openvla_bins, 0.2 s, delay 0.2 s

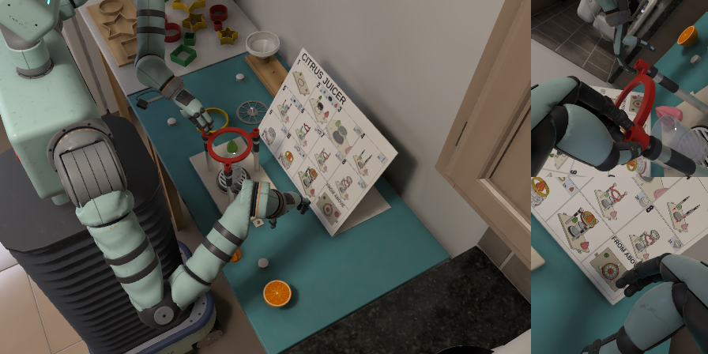R 52 95 1254, 1 58 81, 82 -47 33, 68, tips 13 -1 105, 18 79 105, 3 79 105. L -155 -124 1345, 39 63 67, -70 -26 66, 8, tips 13 -25 104, 18 -49 106, 4 -42 105. Base. Camera 1999, -1 -59 -81

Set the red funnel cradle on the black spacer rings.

128 128 128 128 128 128 216 128 128 128 128 128 128 128 128 128 128 129 131 128 128 128 1 128 128 128 128 128 128 128 128 128 128 128 128
